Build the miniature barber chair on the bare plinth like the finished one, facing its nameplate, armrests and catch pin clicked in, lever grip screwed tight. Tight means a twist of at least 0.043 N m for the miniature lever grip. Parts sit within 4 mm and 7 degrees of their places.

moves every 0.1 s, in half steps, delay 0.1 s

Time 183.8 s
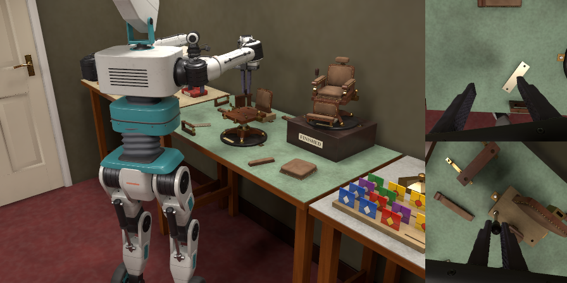C524 R545659766500600500591500459017e546590692 L479650750500600500573500432076e406597750

R500508500
R500508500
R500508500
R500508500
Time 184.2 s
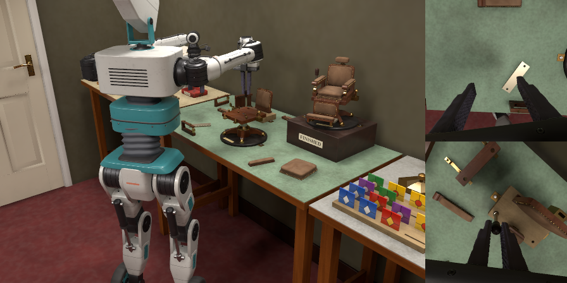C524 R545661766500600500591500459017e546590692 L479650750500600500573500432076e406597750

R500508500
R500508500
R500508500
hold
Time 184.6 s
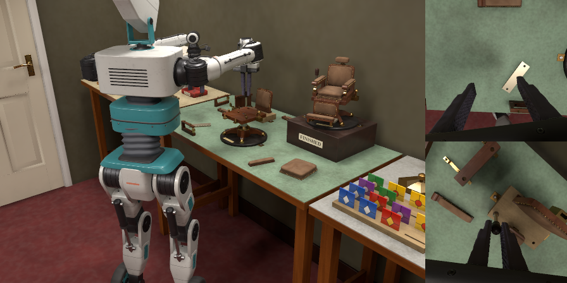C524 R545662766500600500591500459017e546591692 L479650750500600500573500432076e406597750

hold
R499506502500548500500e497492503
R499506502500594500500
R500506500500610500500
R500506500500614500500
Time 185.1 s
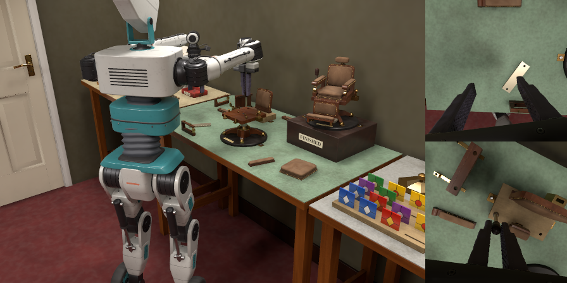C524 R545662767500600500572500431017e546590692 L479650750500600500573500432076e406597750

R500504500500614500500
R500504500500614500500
R500504500500614500500
R500504500500614500500
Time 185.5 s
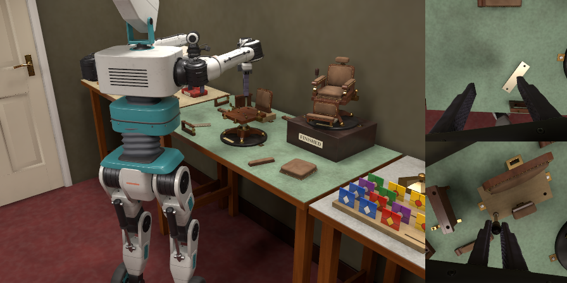C524 R545662767500600500496500400017e546589692 L479650750500600500573500432076e406597750

R500504500500614500500e498492499
R500504500500614500500
R501504498500614500500
R503504500500614500500
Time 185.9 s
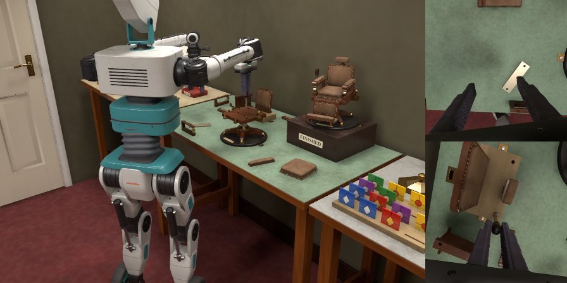C524 R545662767500600500422500438017e546588692 L479650750500600500573500432076e406597750

R503504500500614500500
R500504500500612500500e497488500
R501504498498612499500
R501504498498614499500
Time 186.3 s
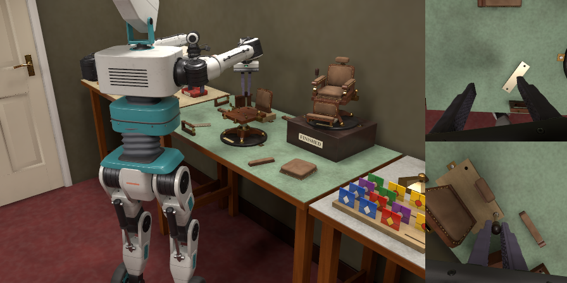C524 R545662767500600500401500517017e545587692 L479650750500600500573500432076e406597750

R501504498500614500500
R501504498500614500500
R501504498498612499500
R501504498498612499500
